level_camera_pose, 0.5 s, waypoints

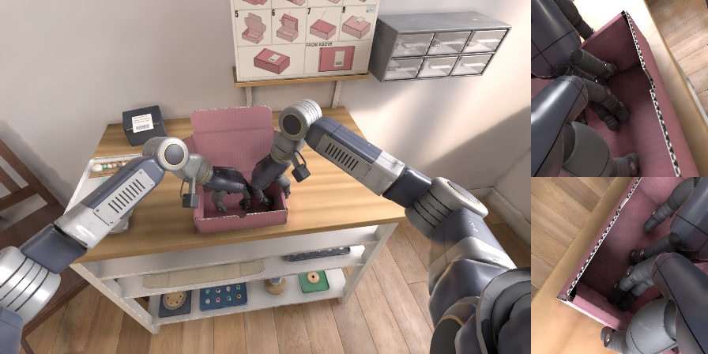R 30 518 427, 32 94 9, -94 33 -8, 24, tips 15 26 124, 24 65 125, 7 65 124, -10 42 59, -22 41 53. L -84 537 411, 0 100 4, -95 1 -31, 35, tips 15 -22 124, 24 -73 126, 6 -71 125, -10 -40 66, -21 -39 59. Base. Head -14 46. Camera 1335, 0 72 69, 100 0 0
R508630357532594509406533492024t500500500i500500500m500500500r500500500l500500500 L479634353500600504405501469035t500500500i500500500m500500500r500500500l500500500 B500500500 E500500

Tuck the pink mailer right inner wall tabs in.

R508630357521597508403522491004t502523494i498491498m499490497r500500501l501500500 L479636352499600503405500470045t499506501i501498501m501495501r500501499
